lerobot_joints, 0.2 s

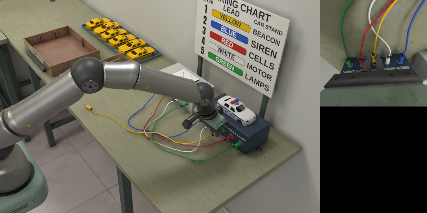R joints 32 49 11 69 1 43 -27, 705 -287 51, 37 0 -93, 1 100 0, 12. Torso joints 419. Camera -21 -924 919, 47 63 -62, 80 -60 0
{"j1.pos": 32.4, "j2.pos": 49.3, "j3.pos": 11.2, "j4.pos": 68.7, "j5.pos": 1.3, "j6.pos": 42.7, "j7.pos": -26.7, "grip.pos": 11, "t1.pos": 418.7}

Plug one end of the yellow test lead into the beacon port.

{"j1.pos": 32.4, "j2.pos": 49.5, "j3.pos": 11.3, "j4.pos": 68.5, "j5.pos": 1.2, "j6.pos": 42.7, "j7.pos": -27.1, "grip.pos": 0, "t1.pos": 418.8}
